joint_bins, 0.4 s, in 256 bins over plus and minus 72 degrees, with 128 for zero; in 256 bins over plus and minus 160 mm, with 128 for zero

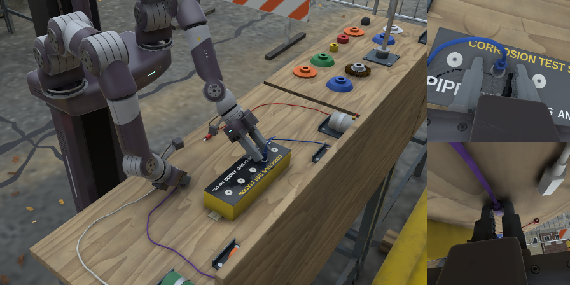R joints 12 53 23 91 66 49 17, 437 -111 20, -1 71 -71, -100 -1 0, 13. L joints -21 20 72 54 -116 21 136, 588 60 82, 72 6 -69, 9 -100 0, 37. Torso joints 771. Base. Camera 1085 -812 863, -49 63 -60, 79 61 0

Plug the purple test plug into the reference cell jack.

128 128 128 128 128 128 128 0 122 130 100 159 170 130 105 102 128 128 128 128
